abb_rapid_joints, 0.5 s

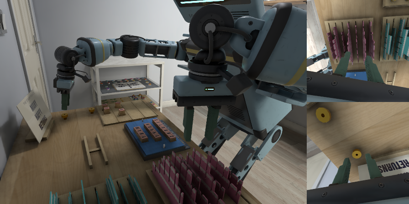R joints 129 20 -106 44 -82 78 -140, 724 -259 61, 15 -4 -99, 28 96 0, 36. L joints 139 57 -89 102 102 -103 116, 501 322 183, 1 1 -100, 94 -34 0, 36. Torso joints 331. Base. Camera 752 587 398, -44 -82 -38, -89 46 3
T_ROB_R: MoveAbsJ [129.0,20.4,-105.6,44.5,-81.9,78.2,-140.5], vmax, fine, tool0;
T_ROB_R: g_MoveTo 36.3;
T_ROB_L: MoveAbsJ [139.2,57.2,-88.8,102.1,101.9,-103.3,116.3], vmax, fine, tool0;
T_ROB_L: g_MoveTo 35.7;
Set_torso [330.6];
Set_base [0.0,0.0,0.0];

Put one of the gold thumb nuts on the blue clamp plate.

T_ROB_R: MoveAbsJ [126.9,18.9,-105.1,39.8,-82.0,76.4,-146.4], vmax, fine, tool0;
Set_base [-0.1,-0.1,0.0];
